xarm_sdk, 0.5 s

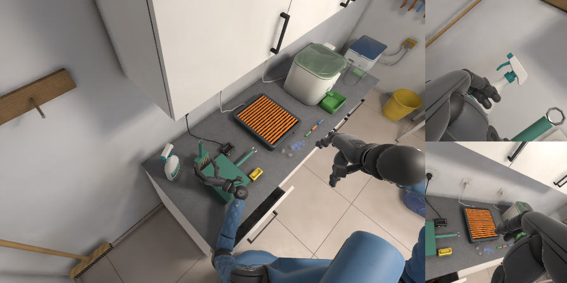R 362 57 860, 0 0 -100, 100 0 0, 96, tips 17 -13 122, 29 106 123, 6 107 125, -18 107 121. L 561 405 408, 90 42 4, 43 -90 -4, 61, tips 17 -8 124, 27 -85 125, 6 -85 125, -16 -85 121. Camera 74 376 1405, 53 0 -85, 3 -100 3
right.set_servo_cartesian([362.3, 56.8, 859.9, -179.9, 0.1, 89.9])
right.set_gripper_position(850)
right.move_thumb(16.8, -12.7, 121.9)
right.move_index(29.1, 105.9, 123.5)
right.move_middle(5.6, 107.0, 124.6)
right.move_ring(-18.0, 106.8, 121.1)
left.set_servo_cartesian([561.0, 405.0, 407.8, -44.1, -86.8, -110.8])
left.set_gripper_position(537)
left.move_thumb(17.0, -8.2, 123.8)
left.move_index(27.1, -85.2, 124.7)
left.move_middle(5.6, -85.5, 124.7)
left.move_ring(-16.0, -85.3, 121.1)

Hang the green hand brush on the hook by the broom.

right.set_servo_cartesian([361.8, 57.0, 859.8, -179.9, 0.0, 89.9])
left.set_servo_cartesian([568.9, 398.6, 408.2, -25.0, -86.7, -129.3])
left.set_gripper_position(539)
left.move_thumb(17.0, -7.9, 123.8)
left.move_index(27.0, -85.7, 124.7)
left.move_middle(5.6, -84.6, 124.7)
left.move_ring(-16.4, -84.8, 121.1)
